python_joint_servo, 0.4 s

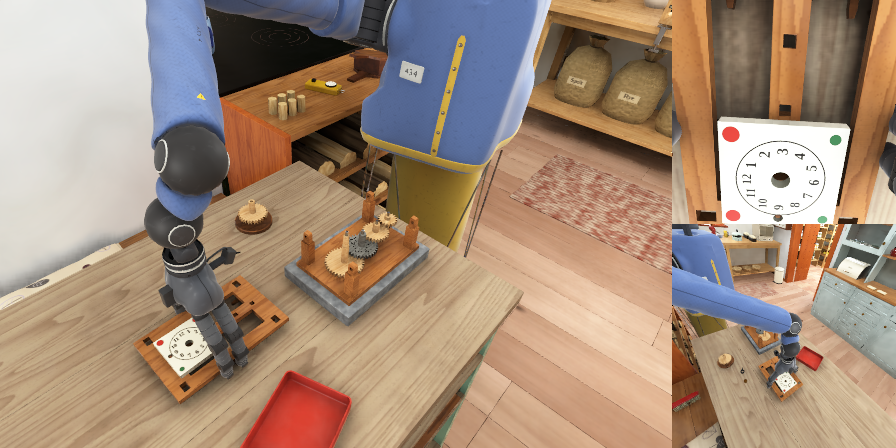R joints 112 17 -126 78 -65 26 75, 915 -110 31, 0 0 -100, 25 97 0, 144, tips 0 -84 177, 15 82 179, -15 82 179. Torso joints 564. Base. Camera 1211 290 687, -67 -34 -65, -48 87 4
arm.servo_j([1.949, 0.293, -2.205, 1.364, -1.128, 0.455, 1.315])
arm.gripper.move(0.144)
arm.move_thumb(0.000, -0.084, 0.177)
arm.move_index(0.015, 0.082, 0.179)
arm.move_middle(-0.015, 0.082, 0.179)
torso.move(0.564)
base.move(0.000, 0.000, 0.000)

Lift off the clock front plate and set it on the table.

arm.gripper.move(0.152)
arm.move_thumb(0.000, -0.089, 0.177)
arm.move_index(0.015, 0.087, 0.179)
arm.move_middle(-0.015, 0.087, 0.179)
